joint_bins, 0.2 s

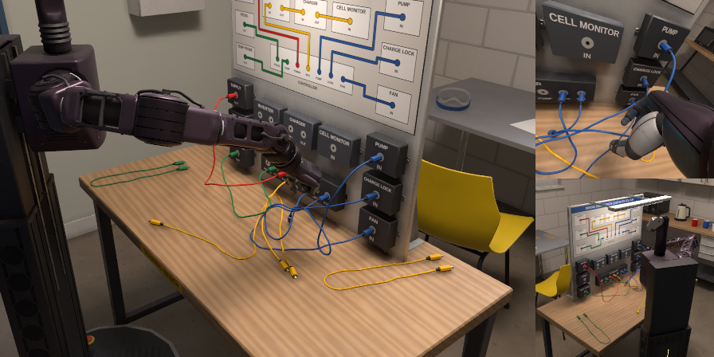R joints 101 46 -121 87 83 -32 60, 599 -176 989, -5 35 -93, 99 -6 -8, 15, tips 13 20 105, 12 59 105, 6 37 62, -8 34 56, -18 33 50. Torso joints 716. Base. Camera 377 -1243 1568, 11 89 -45, 99 -13 0

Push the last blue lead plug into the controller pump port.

113 120 144 100 168 121 38 47 128 128 128 128 128 128 128 128 128 128 128 128 128 128 128 128 128 128 128
